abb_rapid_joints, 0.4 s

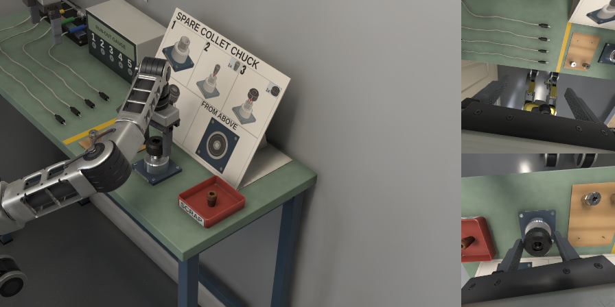R joints 125 34 -108 78 -63 98 27, 489 -198 77, 0 0 -100, -26 97 0, 60. L joints 160 14 -132 66 -25 109 -144, 382 129 266, 0 0 -100, 0 -100 0, 110. Torso joints 221. Base. Camera -258 -1436 1221, 48 61 -63, 81 -59 5
T_ROB_R: MoveAbsJ [124.6,34.0,-108.1,78.3,-63.0,98.2,26.9], vmax, fine, tool0;
T_ROB_R: g_MoveTo 60.4;
T_ROB_L: MoveAbsJ [160.1,14.1,-131.7,65.9,-25.5,108.7,-143.6], vmax, fine, tool0;
T_ROB_L: g_MoveTo 110.0;
Set_torso [221.3];
Set_base [0.0,0.0,0.0];

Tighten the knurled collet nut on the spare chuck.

T_ROB_R: MoveAbsJ [121.1,34.9,-102.2,78.4,-66.5,100.9,-23.6], vmax, fine, tool0;
T_ROB_L: MoveAbsJ [160.1,14.1,-131.7,65.8,-25.4,108.8,-143.6], vmax, fine, tool0;
Set_base [-0.1,0.0,0.0];
